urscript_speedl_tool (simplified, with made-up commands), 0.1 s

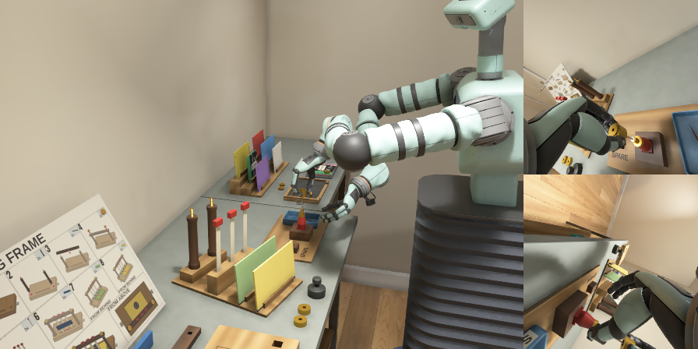R 189 610 1381, -88 47 8, -10 0 -100, 58, tips 13 3 105, 18 73 105, 4 74 105. L 122 542 1389, 0 100 0, 91 0 41, 16, tips 14 -25 105, 17 -55 106, 3 -53 105. Base. Camera 695, 0 33 94, 100 0 0

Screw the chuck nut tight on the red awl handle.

right: speedl(in_tool([0.000, 0.000, 0.000, 0.00, 0.00, 0.00]), a=5)
right: rq_move(106)
right: set_thumb([0.000, -0.036, 0.000])
right: set_index([0.000, -0.026, 0.000])
right: set_middle([0.000, 0.020, 0.002])
left: speedl(in_tool([-0.005, 0.003, 0.060, 0.00, 0.00, 0.00]), a=5)
left: rq_move(252)
left: set_thumb([0.000, 0.000, 0.000])
left: set_index([0.000, 0.000, 0.000])
left: set_middle([0.000, 0.000, 0.000])
set_base([0.000, 0.000, 0.00])
